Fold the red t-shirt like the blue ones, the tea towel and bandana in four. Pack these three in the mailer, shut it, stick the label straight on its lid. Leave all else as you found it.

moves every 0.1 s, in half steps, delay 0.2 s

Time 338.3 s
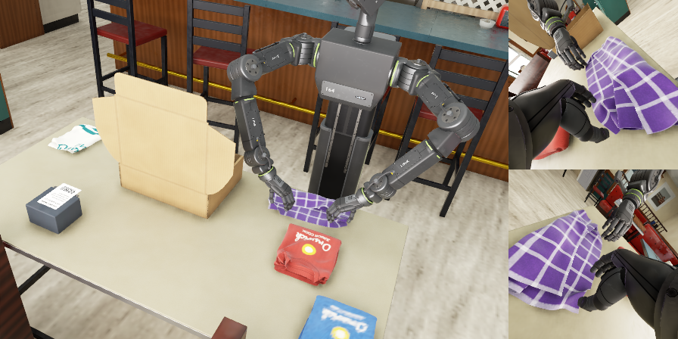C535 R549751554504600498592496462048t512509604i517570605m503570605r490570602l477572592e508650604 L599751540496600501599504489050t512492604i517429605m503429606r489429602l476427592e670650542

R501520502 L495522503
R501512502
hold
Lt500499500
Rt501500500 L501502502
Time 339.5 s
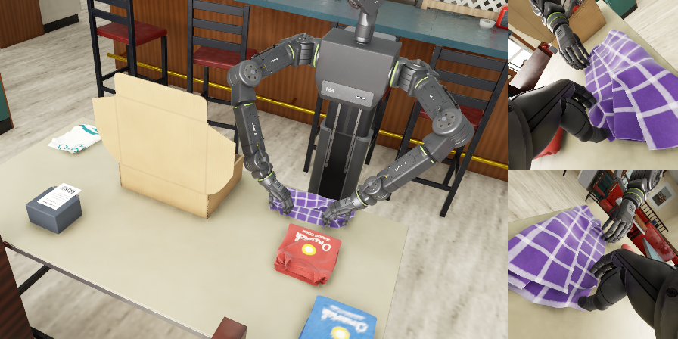C535 R549755554503600498592496462044t512511604i517567605m503567606r490566603l477568592e508655605 L597755540496600500600504494045t512491604i517433605m503433605r489432602l477431592e667654542

R506500499t500504500r500494500l500495500e499512503 L495502503i500505500m500505500r500505500l500503500
R506500499t500504500i500496500m500496500r500494500l500495500e499512503 L495502503t500496500i500505500m500505500r500505500l500505500
R506500499t500504500i500496500m500495500r500494500l500495500e499512503 L493500504t500496500i500505500r500505500l500506500
R506500499t500504500i500496500m500495500r500494500l500495500 L494500501t500496500i500505500m500505500r500505500
R506500499t500504500i500496500m500495500r500494500l500495500 L494500501t500496500i500505500m500505500r500506500l500505500
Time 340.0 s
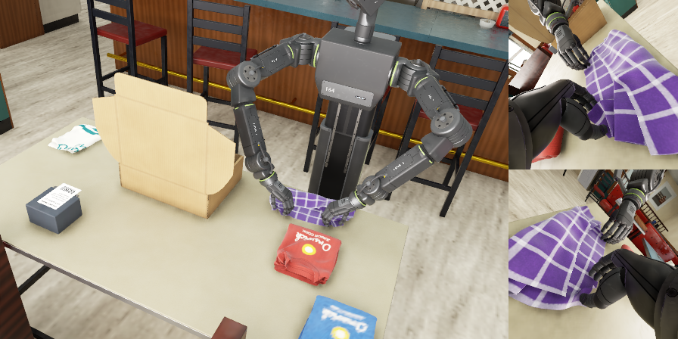C535 R550755553504600498592496462032t512515604i517560605m503560605r490559603l477561592e508657605 L595755541496600500600504494034t512486604i517440605m503439605r490439602l477435592e666655542

R508500498t500505500i500496500m500495500r500494500l500495500 L494500501t500496500i500505500r500506500l500505500
R509500500t500505500i500496500m500495500r500494500l500495500 L493500504t500496500i500505500m500505500r500506500l500505500
R509500500t500505500i500496500m500495500r500494499l500495500 L493500504t500496500i500505500m500505500r500506500l500505500
R507500501t501505500i500496500m500495500r500494499l500495500 L493500504t500496500i500505500m500505500r500506500l500505500
R506500499t501505500i500496500m500495500r500494500l500495500 L494500501t501495500i500505500m500505500r500506500l500505500
